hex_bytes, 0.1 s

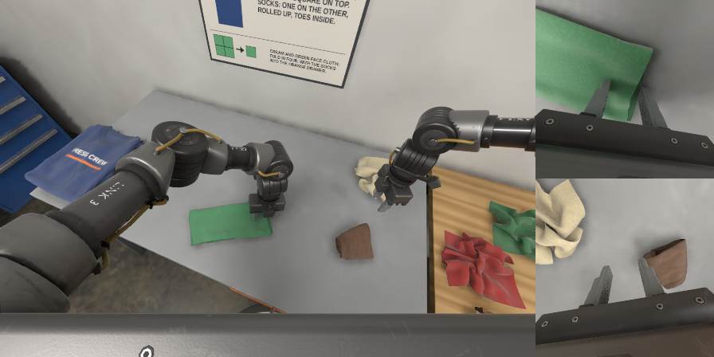R 350 613 350, 0 100 0, -1 0 -100, 41. L -16 722 354, -13 99 -2, 98 13 17, 44. Base. Head 0 54. Camera 1560, 0 81 58, 100 0 0

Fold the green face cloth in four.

800800800800800800A158008008008008008009A0800800800800800
